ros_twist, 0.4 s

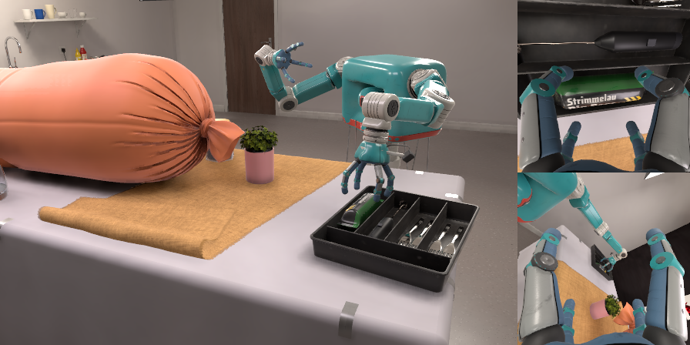R 390 -85 323, -28 96 -7, 92 29 25, 126, tips 0 -73 123, 72 0 123, 0 72 123, -72 0 123. L 534 666 82, 18 9 -98, 14 98 12, 101, tips 0 57 123, 57 0 123, 0 -57 123, -56 0 123. Camera 1124 1551 516, -30 -89 -34, -94 33 -3

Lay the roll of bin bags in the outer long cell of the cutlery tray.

right_twist: {linear: {x: 0.000, y: 0.000, z: 0.000}, angular: {x: 0.00, y: 0.00, z: 0.00}}
right_gripper: {position: 0.126}
right_thumb: {thumb_x: 0.000, thumb_y: 0.000, thumb_z: 0.000}
right_index: {index_x: 0.000, index_y: 0.000, index_z: 0.000}
right_middle: {middle_x: 0.000, middle_y: 0.000, middle_z: 0.000}
right_ring: {ring_x: 0.000, ring_y: 0.000, ring_z: 0.000}
left_twist: {linear: {x: -0.077, y: -0.064, z: 0.140}, angular: {x: 0.24, y: -0.28, z: 0.05}}
left_gripper: {position: 0.105}
left_thumb: {thumb_x: 0.000, thumb_y: 0.000, thumb_z: 0.000}
left_index: {index_x: 0.000, index_y: 0.000, index_z: 0.000}
left_middle: {middle_x: 0.000, middle_y: 0.000, middle_z: 0.000}
left_ring: {ring_x: 0.000, ring_y: 0.000, ring_z: 0.000}
